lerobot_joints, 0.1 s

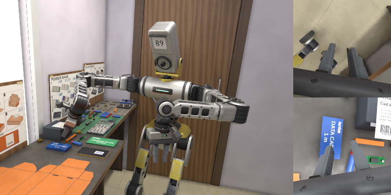R joints 95 60 -106 105 -112 99 -81, 431 -396 87, 1 -51 -86, -82 -50 29, 34. L joints 90 35 -87 94 -90 93 -81, 469 140 122, 0 0 -100, 65 -76 0, 27. Torso joints 366. Base. Camera 1106 345 515, -89 -39 -23, -42 91 7
{"right_j1.pos": 95.5, "right_j2.pos": 60.3, "right_j3.pos": -106.5, "right_j4.pos": 104.7, "right_j5.pos": -112.3, "right_j6.pos": 99.2, "right_j7.pos": -80.7, "right_grip.pos": 31, "left_j1.pos": 89.6, "left_j2.pos": 35.0, "left_j3.pos": -87.1, "left_j4.pos": 94.3, "left_j5.pos": -90.1, "left_j6.pos": 92.8, "left_j7.pos": -80.5, "left_grip.pos": 24, "t1.pos": 365.8, "forward.pos": 0.0, "left.pos": 0.0, "turn_left.pos": 0.0}

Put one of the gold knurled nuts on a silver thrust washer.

{"right_j1.pos": 94.5, "right_j2.pos": 61.6, "right_j3.pos": -105.7, "right_j4.pos": 99.9, "right_j5.pos": -111.9, "right_j6.pos": 98.4, "right_j7.pos": -76.8, "right_grip.pos": 31, "left_j1.pos": 89.6, "left_j2.pos": 35.0, "left_j3.pos": -87.1, "left_j4.pos": 94.3, "left_j5.pos": -90.1, "left_j6.pos": 92.8, "left_j7.pos": -80.5, "left_grip.pos": 24, "t1.pos": 365.8, "forward.pos": 0.0, "left.pos": 0.0, "turn_left.pos": 0.0}
